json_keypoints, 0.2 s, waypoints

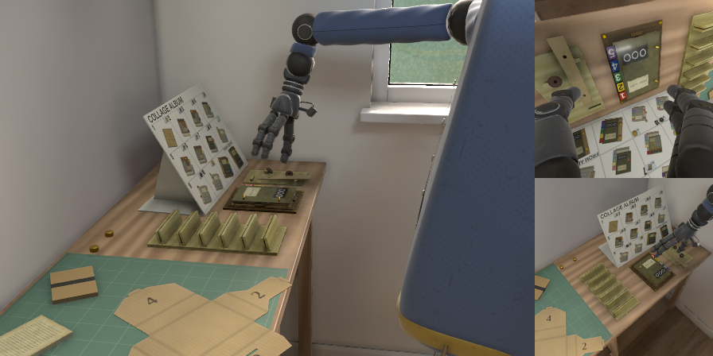R 796 -547 110, 11 40 -91, -10 91 40, 144, tips 0 -84 177, 15 82 179, -15 82 179. Base. Camera -86 861 654, 51 -79 -35, -85 -53 -2
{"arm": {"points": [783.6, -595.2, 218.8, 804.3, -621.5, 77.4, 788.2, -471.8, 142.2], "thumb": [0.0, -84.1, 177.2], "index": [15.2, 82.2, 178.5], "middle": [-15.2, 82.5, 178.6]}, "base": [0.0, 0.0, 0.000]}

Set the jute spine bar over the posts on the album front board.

{"arm": {"points": [787.4, -596.1, 216.1, 806.3, -617.8, 78.3, 790.5, -482.2, 133.4], "thumb": [0.0, -74.8, 176.6], "index": [15.2, 71.5, 178.0], "middle": [-15.2, 71.8, 178.0]}, "base": [-0.1, -0.1, -0.001]}
